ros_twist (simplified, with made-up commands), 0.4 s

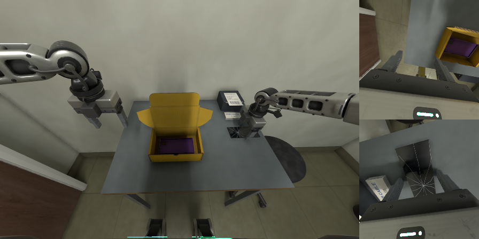R 491 -332 818, 0 1 -100, -100 -4 0, 87. L 380 230 999, -1 0 -100, 3 -100 0, 83. Base. Head 0 48. Camera 119 0 1311, 67 0 -74, 0 -100 0

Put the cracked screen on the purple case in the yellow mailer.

right_twist: {linear: {x: 0.000, y: 0.000, z: -0.018}, angular: {x: 0.00, y: 0.00, z: 0.00}}
right_gripper: {position: 0.087}
left_twist: {linear: {x: 0.000, y: 0.000, z: 0.000}, angular: {x: 0.00, y: 0.00, z: 0.00}}
left_gripper: {position: 0.083}
cmd_vel: {linear: {x: 0.000, y: 0.000}, angular: {z: 0.000}}
head: {pan: 0.00, tilt: 0.00}
